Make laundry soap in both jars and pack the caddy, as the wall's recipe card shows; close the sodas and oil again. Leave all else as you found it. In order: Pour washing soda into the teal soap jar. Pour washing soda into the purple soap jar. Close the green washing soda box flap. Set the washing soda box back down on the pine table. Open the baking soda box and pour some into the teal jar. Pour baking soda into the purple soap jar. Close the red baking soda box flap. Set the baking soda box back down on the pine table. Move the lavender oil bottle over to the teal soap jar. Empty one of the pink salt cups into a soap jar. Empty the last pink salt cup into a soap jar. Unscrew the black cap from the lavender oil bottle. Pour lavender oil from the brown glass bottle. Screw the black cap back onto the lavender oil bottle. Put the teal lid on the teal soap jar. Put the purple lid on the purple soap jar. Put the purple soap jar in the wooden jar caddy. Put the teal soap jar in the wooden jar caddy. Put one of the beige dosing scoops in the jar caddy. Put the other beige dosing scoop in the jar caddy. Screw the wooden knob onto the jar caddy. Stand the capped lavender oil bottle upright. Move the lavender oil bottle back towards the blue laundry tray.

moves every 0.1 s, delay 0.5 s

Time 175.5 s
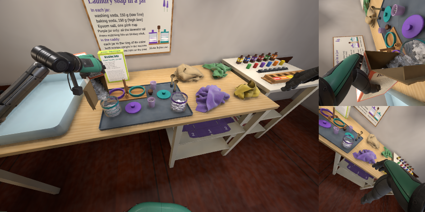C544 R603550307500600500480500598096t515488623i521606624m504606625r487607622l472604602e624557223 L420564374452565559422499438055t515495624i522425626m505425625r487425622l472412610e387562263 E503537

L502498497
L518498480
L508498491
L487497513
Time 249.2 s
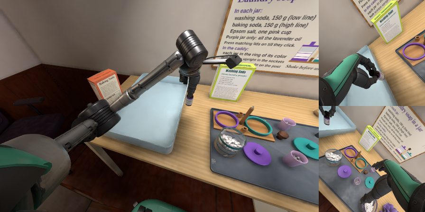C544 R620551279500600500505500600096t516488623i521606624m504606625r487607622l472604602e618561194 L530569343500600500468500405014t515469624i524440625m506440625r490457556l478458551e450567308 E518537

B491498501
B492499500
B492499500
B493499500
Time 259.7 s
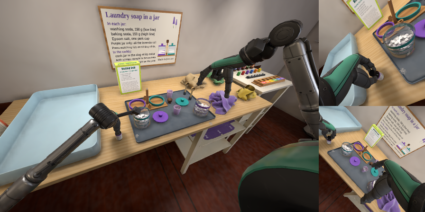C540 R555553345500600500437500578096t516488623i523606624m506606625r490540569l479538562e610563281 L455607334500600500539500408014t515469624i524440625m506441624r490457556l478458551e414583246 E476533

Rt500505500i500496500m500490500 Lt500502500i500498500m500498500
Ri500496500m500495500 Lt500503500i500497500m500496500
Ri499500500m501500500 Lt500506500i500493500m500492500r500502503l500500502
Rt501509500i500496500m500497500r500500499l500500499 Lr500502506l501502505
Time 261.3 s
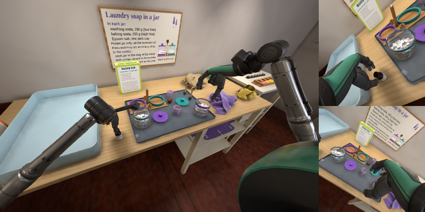C540 R552564353478598502465490593062t515508624i523586625m506585625r490541566l479539560e605576276 L454597333500600500539500408033t515477624i524430625m507430626r490459565l479461560e412580247 E476533

R491540524500530521500 L460477467499504500500
R492537523500529520500 L460477467499503499500
R492530518500523516500 L459477466500503499500
R494521512500516511500 L459477466500504500500
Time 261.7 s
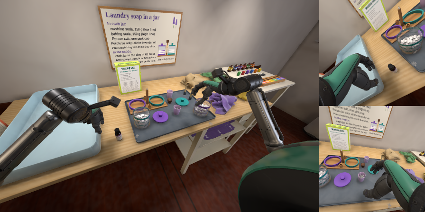C540 R548581364452586518513487598062t515508624i523586625m506585625r490541566l479539560e594592266 L439587320500600501535501406033t515477624i524430625m507430626r490460566l479461560e400577237 E476533

R496511507500509506500 L459477466499504500500
L460477466499504500500
R500501500500501500500 L460477466500503500500
L460477466500503500500e494478454
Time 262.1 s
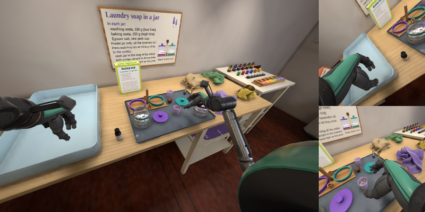C540 R545596375440570539553497585062t515508624i523586625m506585625r490540566l479539560e577603260 L422577306500600501530501405033t515477624i524430625m507430626r490460566l479461560e389572220 E476533

L460476466500504500500e500487462
L460476467500504500500e504499474
L461477468499504500500e505506485
L462478470499503500500
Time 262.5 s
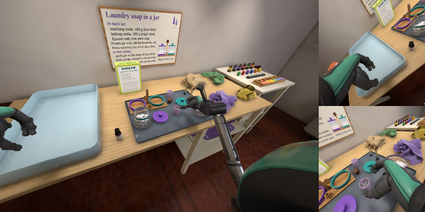C540 R544599377440567544559500580062t515508624i523586625m506585625r490540566l479539560e572605259 L404567291500600501524501403033t515477624i524430625m507430626r490460566l479461560e382563199 E476533

L469482475500502500500
L478488482500502500500
L487493490
L495497496
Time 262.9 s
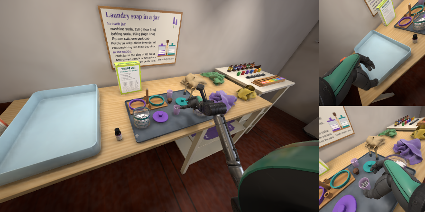C540 R544599376440567544559500580062t515508624i523586625m506585625r490540566l479539560e572605259 L387557276500600500518500402033t515477624i524430625m507430626r490460566l479461560e383561187 E476533

hold
hold
R497506503
R493513506
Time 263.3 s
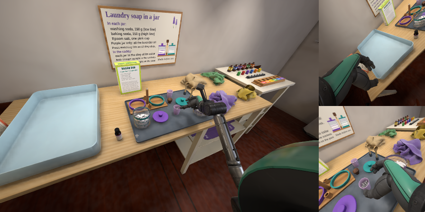C540 R544599376440567544559500580062t515508624i523586625m506585625r490540566l479539560e572605259 L377552268500600501515501401033t515477624i524430625m507430626r490460566l479461560e384563186 E476533

R489521508
R486525510
R486523510
R489518508
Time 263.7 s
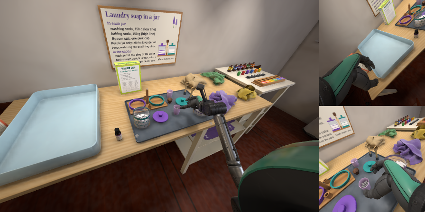C540 R543600377440567544560500580062t515508624i523586625m506585625r490540566l479539560e572605259 L377551268500600500515500401033t515477624i524430625m507430626r490460566l479461560e384563186 E476533

R493512505
R496507502
hold
hold
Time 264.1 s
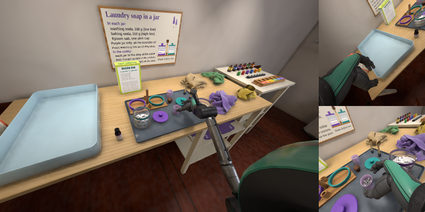C540 R538609381440567544559500580062t515508624i523586625m506585625r490540566l479539560e568606260 L377551268500600500515500401033t515477624i524430625m507430626r490460566l479461560e384563186 E476533

R501500500
hold
hold
hold
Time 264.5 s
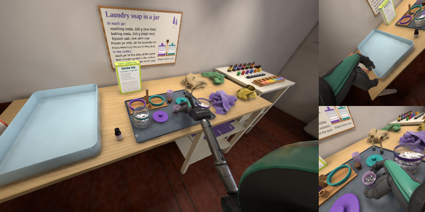C540 R536613382440567544559500580062t515508624i523586625m506585625r490540566l479539560e566606261 L377551268500600500515500401033t515477624i524430625m507430626r490460566l479461560e384563186 E476533

Rt500505500i500495500m500495500
hold
Rt500505500i500495500m500495500
Rt500504500i500495500m500495500
Rt500504500i500495500m500495500
Rt500504500i500495500m500495500
Rt500504500i500495500m500495500
Rt500504500i500495500m500495500
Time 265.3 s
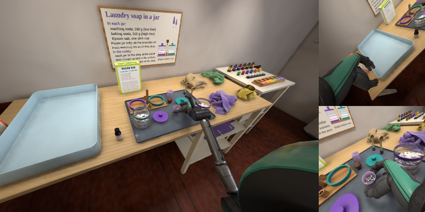C540 R536613382440567544560500580053t515513624i523581625m506580625r490540566l479539560e566606261 L377551268500600500515500401033t515477624i524430625m507430626r490460566l479461560e384563186 E476533

Rt500504500i500495500m500495500
Rt500499500i501500500m500495500
Rt500503500i500499500m500499500
Rt500508499i500497499m500498499r500501498l500500498
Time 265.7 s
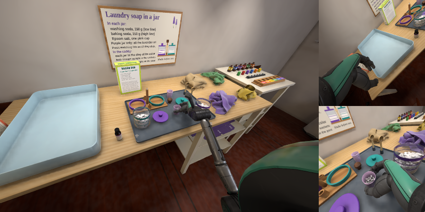C540 R536613382440567544560500580042t515517624i523575625m506574625r490540566l479539560e566606261 L377551268500600500515500401033t515477624i524430625m507430626r490460566l479461560e384563186 E476533

Rt500514498i499494499m500496498r500500497l501500497
Rr500500497
Rt501513498i499493499m500494498r500500497l501501497
Rt501512498r500500497
Rr500500497l500500498
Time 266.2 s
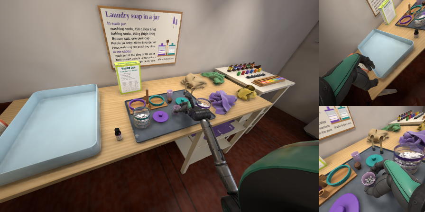C540 R536613382440567544559500580039t515518625i524572625m506571626r490540565l479539559e566606261 L377551268500600500515500401033t515477624i524430625m507430626r490460566l479461560e384563186 E476533

Rr500500497l500500498
hold
R500497500r500501497l500501498
R500491500
R500482500
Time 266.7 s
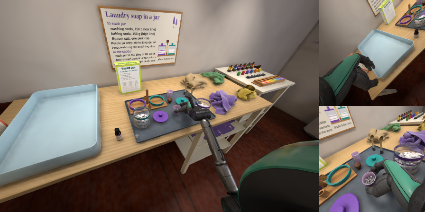C540 R536613382440567544560500580037t515519624i524572625m507571625r490540560l479539555e566606261 L377551268500600500515500401033t515477624i524430625m507430626r490460566l479461560e384563186 E476533

R500473500r499501499l500501499
R496466499500497499500
R490462497500492498500
R482464495500484497500r500502499l500501499
R474466493500477495500
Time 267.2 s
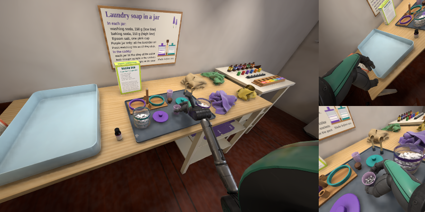C540 R536611382440567544560500580037t515519624i524572625m507571625r490541557l479540552e566606262 L377551268500600500515500401033t515477624i524430625m507430626r490460566l479461560e384563186 E476533

R468472491500472494500
R465482490500470494500
R464490489500469494500
R463495489501469494500
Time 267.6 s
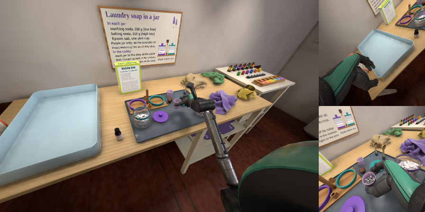C540 R533596381438568539553499585037t515519624i524572625m507571625r490542557l478541552e569603269 L377551268500600500515500401033t515477624i524430625m507430626r490460566l479461560e384563186 E476533

R463498490501469494500
R462499490500469494500
R462499490500469494500
R463499490500470494500
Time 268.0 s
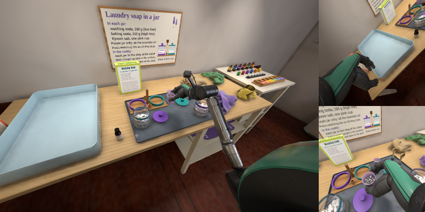C540 R518587377434574512514496599037t515519624i524572625m507571625r490543556l478542551e574596280 L377551268500600500515500401033t515477624i524430625m507430626r490460566l479461560e384563186 E476533

R469500491500475495500
R478500493500483497500
R487499496500491499500
R495499498500496500500
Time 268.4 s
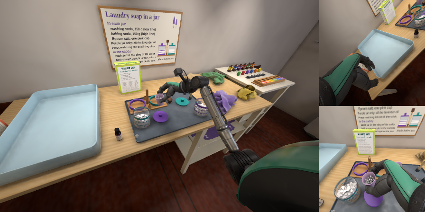C540 R503586371443580484468497595037t515519624i524572625m507571625r490543556l478542551e572589292 L377551268500600500515500401033t515477624i524430625m507430626r490460566l479461560e384563186 E476533

hold
hold
hold
hold
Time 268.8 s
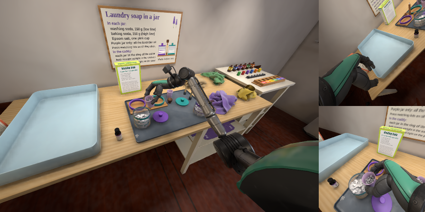C540 R492586367457584467440500580037t515519624i524572625m507571625r490543556l478542551e565584300 L377552268500600500515500401033t515477624i524430625m507430626r490460566l479461560e384563186 E476533

Rt502513498
R500500501
hold
hold
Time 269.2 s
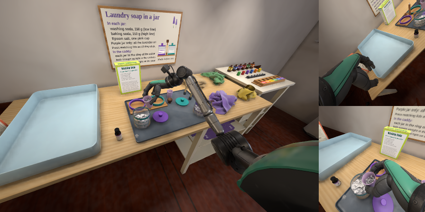C540 R491586367457584466438500578037t515519624i524572625m507571625r490543556l478542551e565584300 L377551268500600500515500401033t515477624i524430625m507430626r490460566l479461560e384563186 E476533

hold
hold
hold
hold
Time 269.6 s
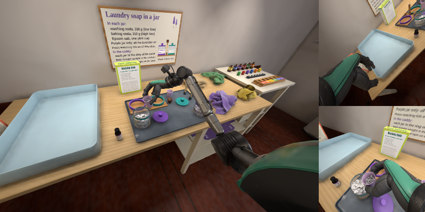C540 R491586367457584466438500578037t516519624i524572625m507571625r490543556l478542551e565584300 L377551268500600500515500401033t515477624i524430625m507430626r490460566l479461560e384563186 E476533

hold
hold
hold
hold
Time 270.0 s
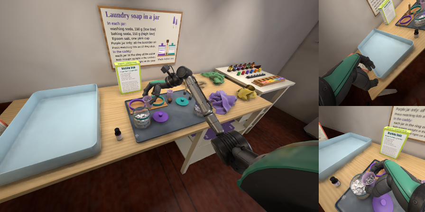C540 R491586367457584466438500579037t516519625i524572625m507571625r490543556l478542551e565584300 L377551268500600500515500401033t515477624i524430625m507430626r490460566l479461560e384563186 E476533

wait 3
R499500499504500495500
R499500498508500490500
R498499497512500486500
R497500497515500482500
R497501497516500480500
R497501497516500480500
R496501496516500480500
R495502495516500479500
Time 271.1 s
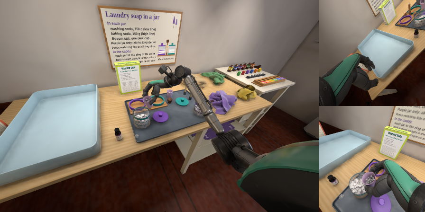C540 R491587367466590473438500578037t516519625i524572625m507571625r490543556l478542551e566583301 L377551268500600500515500401033t515477624i524430625m507430626r490460566l479461560e384563186 E476533

R494502495516500480500
R493502494516500480500
R492503494517500480500
R492504494517500480500
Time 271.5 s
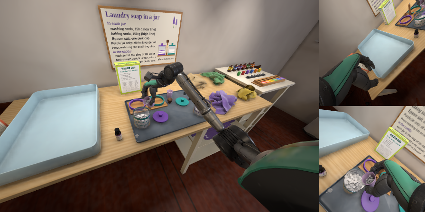C540 R491588367494600496438500578037t516519625i524572625m507571625r490543556l478542551e566580304 L377552268500600500515500401033t515477624i524430625m507430626r490460566l479461560e384563186 E476533

R493504494516500480500
R493504494516500480500
R493504494516500479500
R492504494516500479500
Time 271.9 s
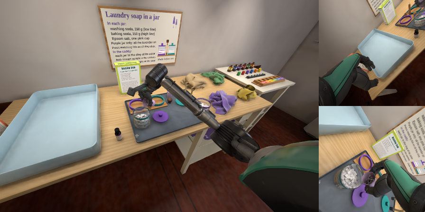C540 R489589365525595520438500579037t516519625i524572625m507571625r490543556l478542551e562577306 L377551268500600500515500401033t515477624i524430625m507430626r490460566l479461560e384563186 E476533

R492503493516500479500
R493504493517500480500
R493504494517500480500
R493504495516500479500
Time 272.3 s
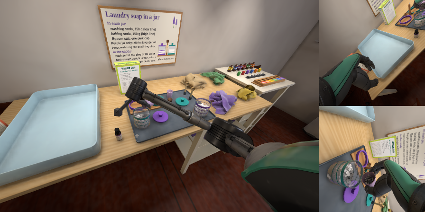C540 R487590364551575541438499578037t516519625i524572625m507571625r490543556l478542551e556576308 L377551268500600500515500401033t515477624i524430625m507430626r490460566l479461560e384563186 E476533

R493504495516500479500
R494505495515500481500e485496500
R496503496512500485500
R498502498508500491500
